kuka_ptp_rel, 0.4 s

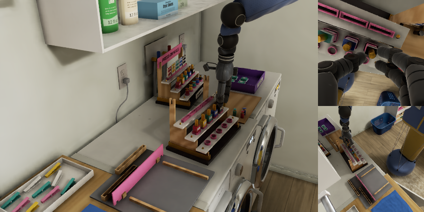R joints 111 37 -122 96 -70 10 -135, 829 -286 147, 5 -5 -100, 21 -98 6, 18, tips 0 -21 176, 15 20 178, -15 19 178. Torso joints 739. Camera 431 815 720, 48 -75 -46, -85 -53 -4

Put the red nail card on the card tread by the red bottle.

PTP_REL {A1 1.81, A2 0.70, A3 0.77, A4 -0.41, A5 -2.16, A6 1.39, A7 1.50}
GRIP(19.0)
